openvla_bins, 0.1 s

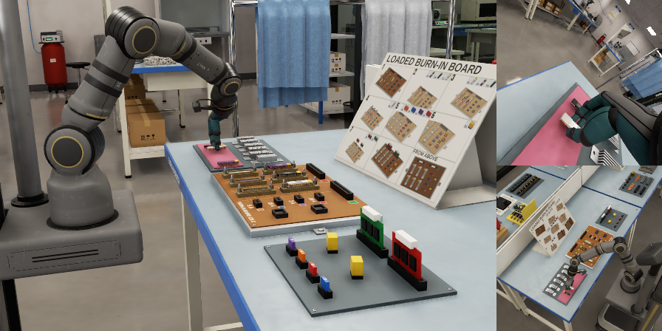R -86 -55 1565, 3 96 26, -24 -25 94, 11, tips 13 27 104, 18 50 105, 3 51 105. Base. Camera 1185, -3 -96 -26

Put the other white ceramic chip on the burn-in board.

132 126 110 128 128 128 0 128 128 128 128 128 128 128 128 128 128 128 128
